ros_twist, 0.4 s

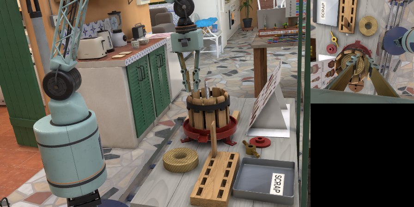R 557 -253 276, 0 -3 -100, -76 65 -2, 20. Base. Camera 13 -1497 690, 27 91 -33, 94 -32 -13

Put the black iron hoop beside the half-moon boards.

twist: {linear: {x: 0.017, y: 0.189, z: -0.045}, angular: {x: 0.00, y: 0.00, z: 0.00}}
gripper: {position: 0.020}
cmd_vel: {linear: {x: 0.000, y: 0.000}, angular: {z: 0.000}}
